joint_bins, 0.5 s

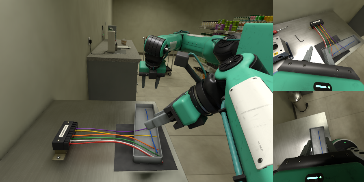R joints 45 90 -44 144 -100 112 152, 313 -448 172, -8 -40 -91, -98 18 1, 50. L joints 82 22 -83 140 -138 82 72, 407 -68 221, 52 -53 -67, -71 -70 0, 40. Torso joints 650. Camera 536 276 441, -20 -91 -37, -98 19 6

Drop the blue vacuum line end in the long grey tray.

129 127 130 128 130 130 128 115 128 128 128 128 128 128 128 92 128
